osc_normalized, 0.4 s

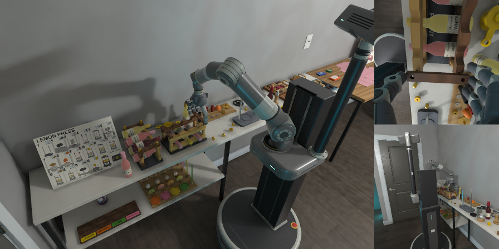R 206 -508 973, -4 1 -100, 1 -100 -1, 131, tips 0 -76 176, 30 71 179, 0 79 178, -30 70 179. Base. Camera 911 565 1906, -39 -68 -62, -86 50 -1

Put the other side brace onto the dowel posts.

[0.001, -0.001, -0.026, 0.000, 0.000, 0.000, -0.52, 0.000, -0.012, -0.001, 0.000, 0.000, 0.000, 0.000, 0.021, 0.000, 0.000, 0.009, 0.000, 0.000, 0.000, 0.000]
